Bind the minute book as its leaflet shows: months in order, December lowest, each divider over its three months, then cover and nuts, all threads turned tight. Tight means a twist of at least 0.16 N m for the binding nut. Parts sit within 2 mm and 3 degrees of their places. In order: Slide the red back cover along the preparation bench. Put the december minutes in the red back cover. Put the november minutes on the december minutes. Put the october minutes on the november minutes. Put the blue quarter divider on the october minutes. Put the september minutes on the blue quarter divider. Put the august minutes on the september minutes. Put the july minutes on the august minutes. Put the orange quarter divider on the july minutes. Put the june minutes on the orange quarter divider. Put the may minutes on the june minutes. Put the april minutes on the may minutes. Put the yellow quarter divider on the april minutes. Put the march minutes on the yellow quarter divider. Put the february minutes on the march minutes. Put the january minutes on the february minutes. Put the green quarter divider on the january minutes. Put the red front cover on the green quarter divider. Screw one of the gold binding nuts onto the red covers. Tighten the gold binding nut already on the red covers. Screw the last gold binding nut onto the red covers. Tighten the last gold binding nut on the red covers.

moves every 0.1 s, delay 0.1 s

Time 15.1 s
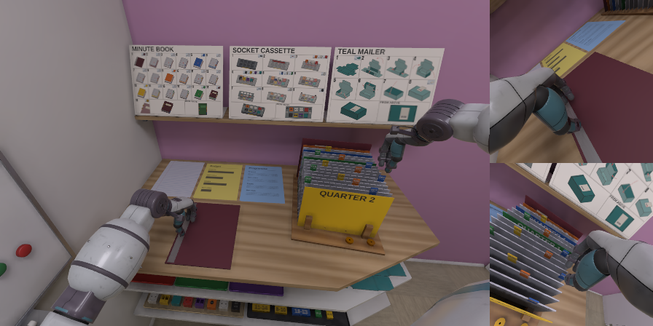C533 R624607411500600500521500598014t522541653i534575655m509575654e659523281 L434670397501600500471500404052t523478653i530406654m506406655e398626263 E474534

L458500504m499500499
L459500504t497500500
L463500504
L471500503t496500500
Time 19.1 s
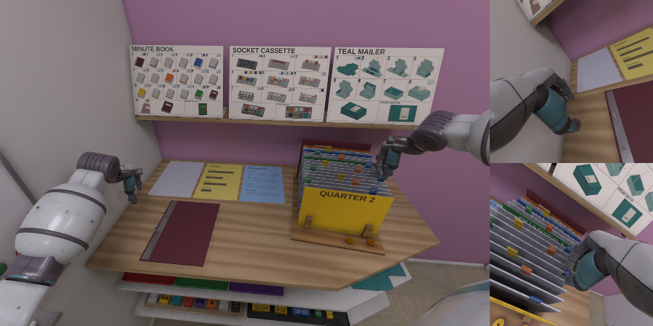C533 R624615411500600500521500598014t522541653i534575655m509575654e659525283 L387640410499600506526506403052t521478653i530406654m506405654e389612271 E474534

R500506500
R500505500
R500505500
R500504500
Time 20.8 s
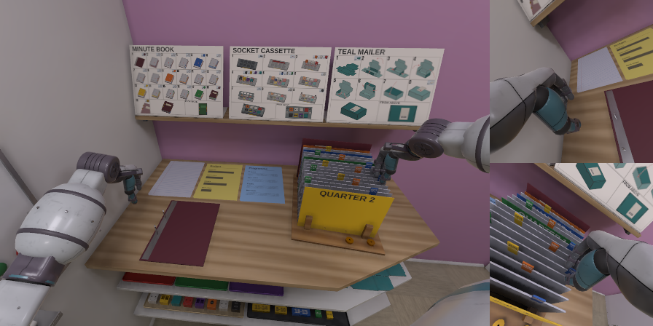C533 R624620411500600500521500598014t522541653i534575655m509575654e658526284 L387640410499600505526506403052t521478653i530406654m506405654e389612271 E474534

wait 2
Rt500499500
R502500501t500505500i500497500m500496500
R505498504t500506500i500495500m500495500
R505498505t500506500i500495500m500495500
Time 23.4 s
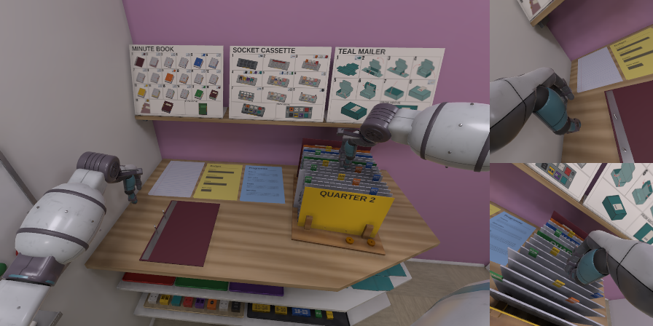C533 R589613421501600500521499598000t519556651i532562652m508565653e651542302 L387640410499600505526506403052t521478653i530406654m506405654e389612270 E474534

R497499501
Rt505518492i499495498m499492496
Rt504511495i500498499m499495497
R493501501500500498500t504508496i501500500m499497498
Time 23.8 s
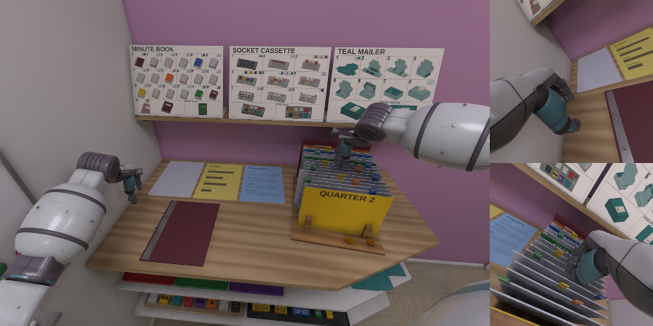C533 R588613421501600501521499598000t519556651i533562652m508566653e651542302 L387640410499600506526506403052t521478653i530406654m506405654e389612271 E474534

R478501504500500495500t503498499i501506501m500503500
R461501507501499491500t502487501i502513503m500509502
R449501510501499488500t502483502i502514503m500511503
R443501511501499486500m500508502e461538546
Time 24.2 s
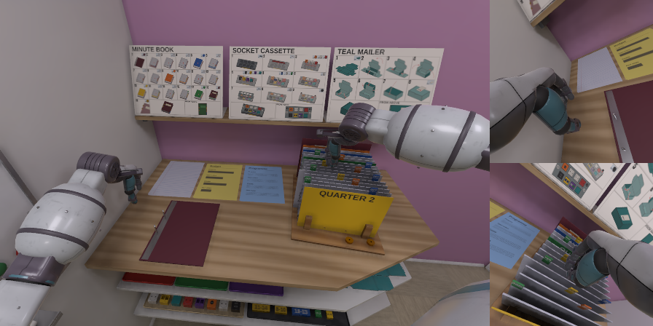C533 R572613424514599502519496598012t522543652i535575655m508575655e644552313 L387640410499600505526506403052t521478653i530406654m506405654e389612271 E474534

R441500511501499485500t500493501i500503500e455535548
R442503510502499484500m501500500e449533547
R444509509502499482500t500500501e445532544
R452516508502499482500i499500500e447528537
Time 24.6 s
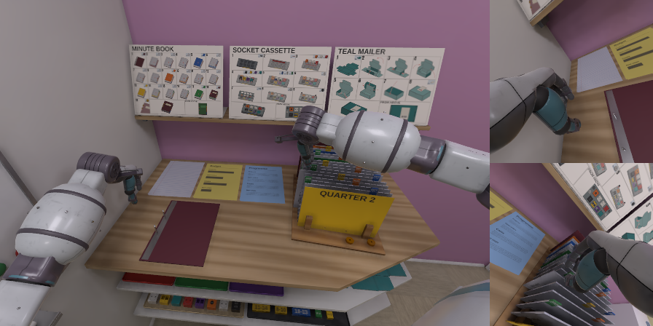C533 R552614428533594504517490598017t522539653i535576655m508576655e624566332 L387640410498600506526506403052t521478653i530406654m506405654e389612271 E474534

R463526506502498482500t500501500m500500499e454524528
R478530504501499485500t500501500i499499500e468519518
R491527501501499491500t500501500m500499499
R500518500
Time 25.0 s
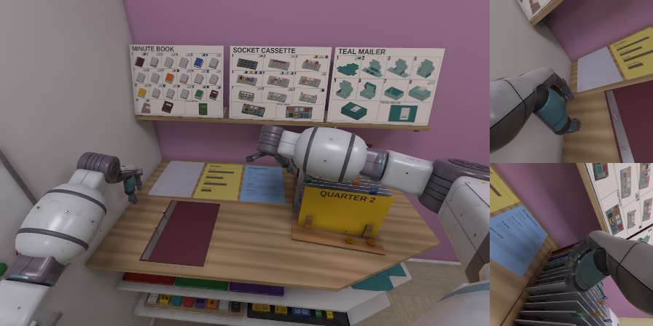C533 R543626430551586506513485598015t522540653i534576655m509576654e610574339 L387640410499600505526506403052t521478653i530406654m506405654e389612270 E474534

R502508499
hold
hold
hold
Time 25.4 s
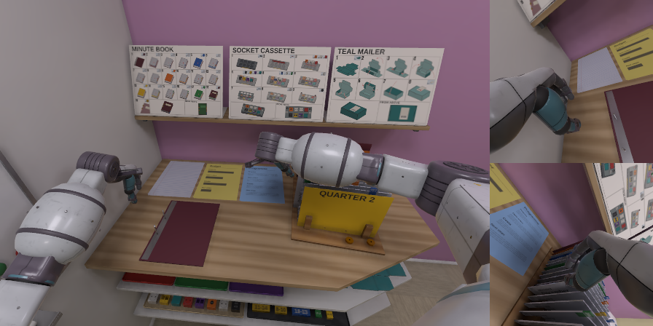C533 R543627430551586506512485598015t522540653i534575655m509575654e610575340 L387640410499600506526506403052t521478653i530406654m506405654e389612271 E474534

hold
R503500499
R507500497500500499500
R510500496
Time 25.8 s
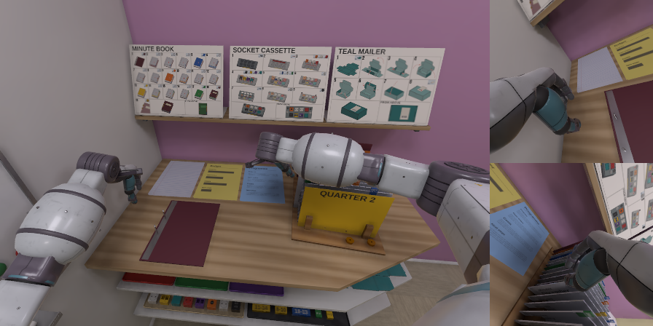C533 R545627429552585506512485598015t522540653i534575655m509575654e611574339 L387640410499600506526506403052t521478653i530406654m506405654e389612270 E474534

R512499496
R514499497
R513500497
R512501497
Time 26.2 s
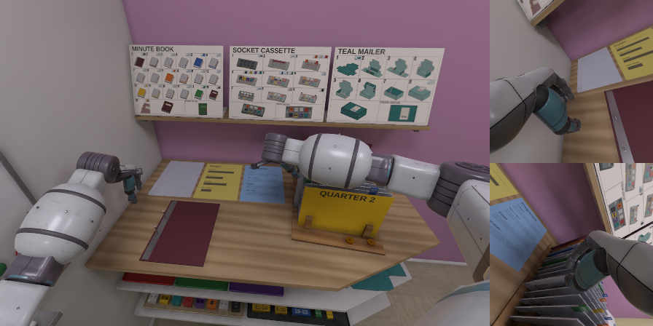C533 R549626428552585507512485598015t522540653i534575655m509575654e615573336 L387640410499600506526506403052t521478653i530406654m506405654e389612270 E474534

R510500498
R506500499
hold
hold
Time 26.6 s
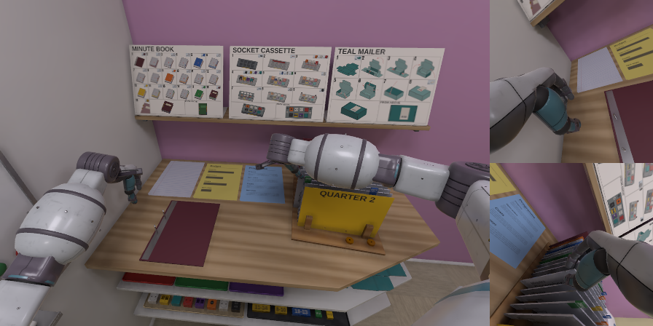C533 R552626427552585507512485598014t522541653i534575655m509575654e617572335 L387640410499600506526506403052t521478653i530406654m506405654e389612270 E474534

Rt499501500i500497499m500499500
Rt499504500i500494499m500496500
Ri500494500m500496500
Rt500504500m500496500
Rt500504500i500496500m500496500
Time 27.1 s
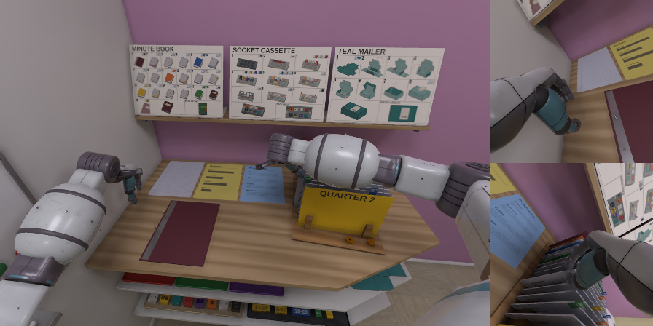C533 R552626427552585506512485598006t521544653i534570655m509571654e617572335 L387640410499600506526506403052t521478653i530406654m506405654e389612270 E474534

Rt500504500i500495500m500496500
Rt500504500m500495500
Rt500500499i499499500m501500500
Rt501510497i498495498m500497498
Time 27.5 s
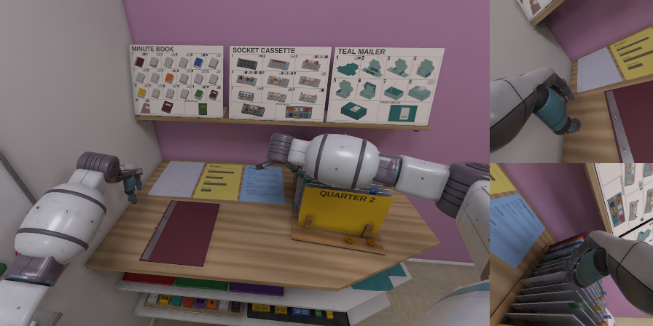C533 R552626427552585506512485598001t521546653i534567655m509568655e617572335 L387640410499600506526506403052t521478653i530406654m506405654e389612270 E474534

Rt502520492i497491495m499492495
Rt503527489i497487494m498488494
hold
Ri498486494
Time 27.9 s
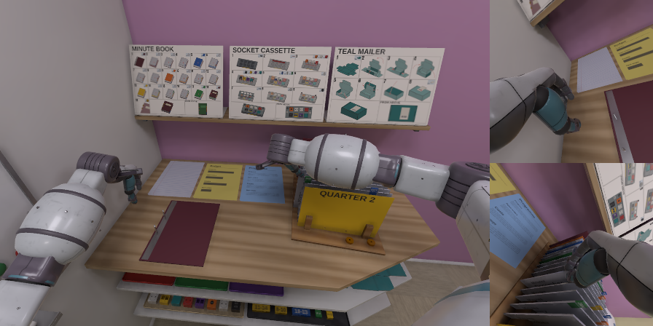C533 R552627427552585506512485598000t521549652i533566654m508567654e617572335 L387640410499600506526506403052t521478653i530406654m506405654e389612270 E474534

hold
Ri497487495
hold
hold
R489499502
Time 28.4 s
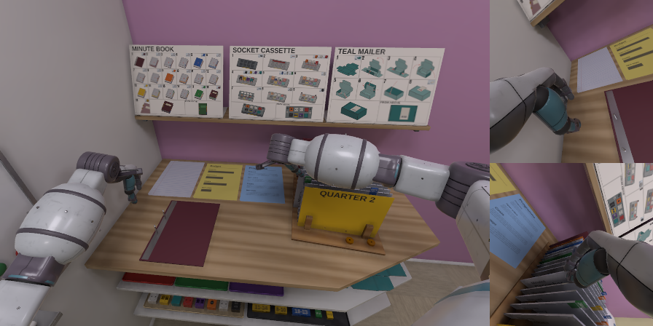C533 R552627427552585506512485598000t520549652i533566654m508567654e617572335 L387640410499600506526506403052t521478653i530406654m506405654e389612270 E474534

R477498505
R464498508
R458499509e465509519
R453500509e461508520
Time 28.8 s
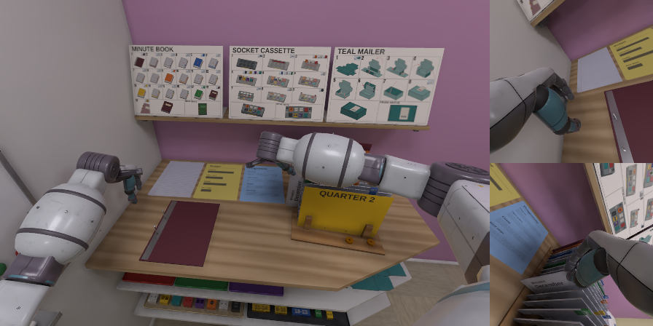C533 R537626431552585506512485598000t520549652i533566654m508567654e607576341 L387640410499600505526506403052t521478653i530406654m506405654e389612270 E474534

R454499510e460508519
R459500508e463508516
R466499507
R480499504
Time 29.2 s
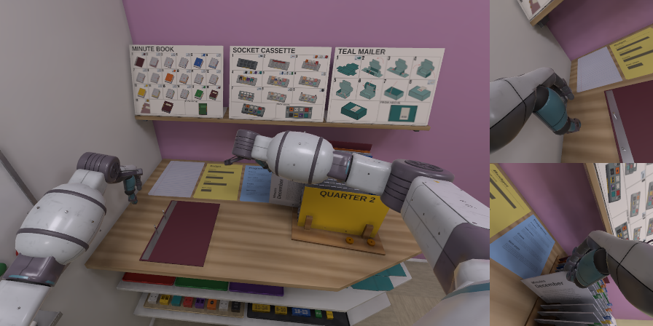C533 R522626434552585506513485598000t520549652i533566654m508567654e591579348 L387640410499600505526506403052t521478653i530406654m506405654e389612270 E474534

hold
R501500500
hold
hold
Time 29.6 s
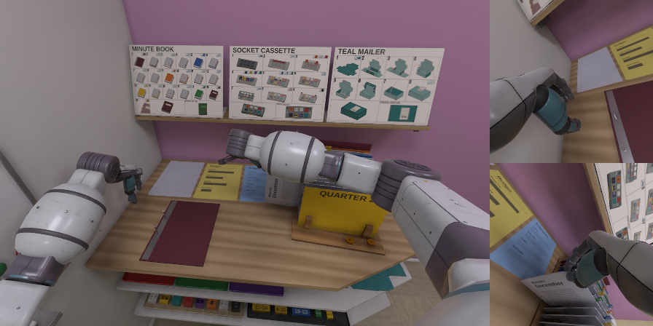C533 R520626434552585506512485598000t520549652i533566654m508567654e589579349 L387640410499600506526506403052t521478653i530406654m506405654e389612271 E474534

hold
R499501500t503513496i499493497m500494497
R500501500t501500500i500499500m500499500
R500501500t500499500i500501500m500501500
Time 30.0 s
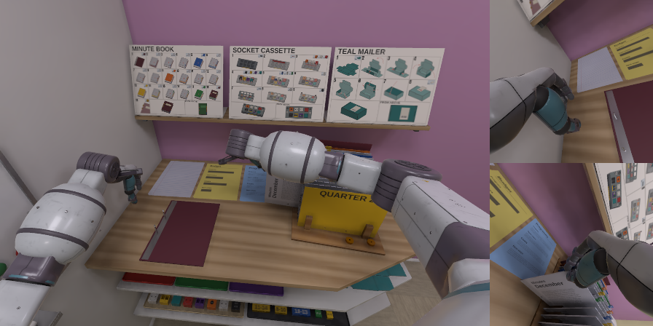C533 R520626434552585507512485598000t521548653i534566654m508567654e590580348 L387640410499600505526506403052t521478653i530406654m506405654e389612270 E474534

R500501500
Rt500500499i499501500m500501500
R500500500i500501500m500501500
R500498500t500496500i500505500m500505500
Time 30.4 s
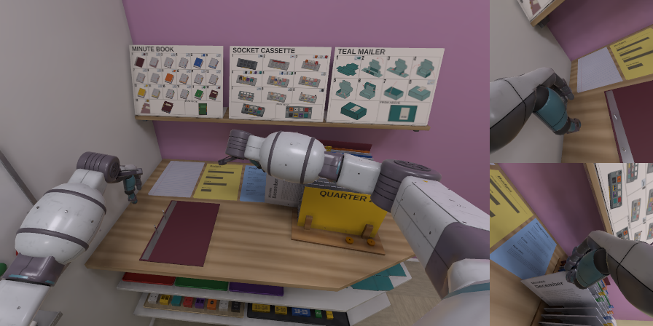C533 R520627434552585506512485598002t520546652i533568655m508569654e589580348 L387640410499600505526506403052t521478653i530406654m506405654e389612270 E474534

R502498499500500501500t500493501i500510500m500506500
R511498498500501506500t501494501i500507500m501505500
R522499496499501512500t501497501i500503500
R533498495498501518500
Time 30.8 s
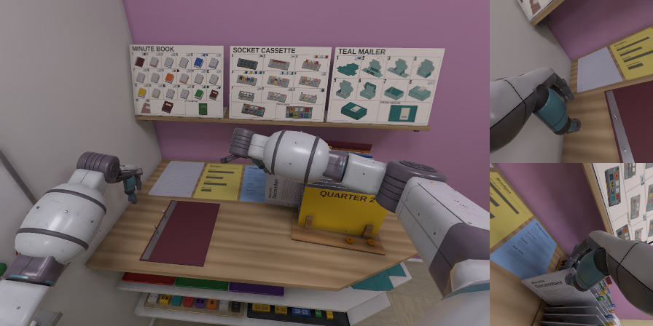C533 R526626433542591505515487598015t521540653i534576655m509575654e596579346 L387640410499600506526506403052t521478653i530406654m506405654e389612270 E474534

R540498493498502522500
R543498493497502523500e558484469
R541498493497502523500e556480467
R534498494498502520500e547480469
